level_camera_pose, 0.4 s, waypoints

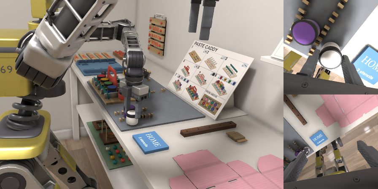R 146 80 648, 0 100 0, 4 0 -100, 110. L -12 427 876, 0 100 0, 70 0 -72, 47. Base. Camera 487, 2 37 93, 100 -6 0
R536520412500600500504500400110 L497607469500600500570500428047 B500500500

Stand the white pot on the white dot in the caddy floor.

L495591479500600500567500426045
